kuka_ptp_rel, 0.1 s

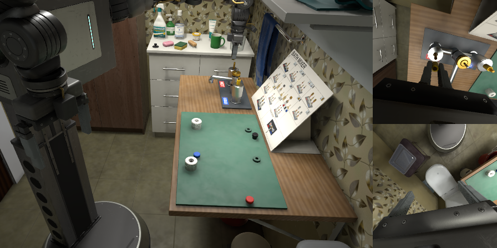R joints 143 39 -124 143 -60 25 -171, 350 -260 1210, 0 0 -100, 0 100 0, 110. L joints 106 71 -127 43 -79 19 -93, 382 779 1054, 0 0 -100, 43 -90 0, 16. Torso joints 859. Base. Camera 740 -531 1561, -34 74 -58, 90 44 4

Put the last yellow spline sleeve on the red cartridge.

R: PTP_REL {A1 0.09, A2 0.01, A3 0.05, A4 0.16, A5 0.04, A6 0.01, A7 0.16}
L: PTP_REL {A1 -0.81, A2 -0.23, A3 0.06, A4 -0.34, A5 0.58, A6 0.50, A7 0.14}
L: GRIP(8.6)
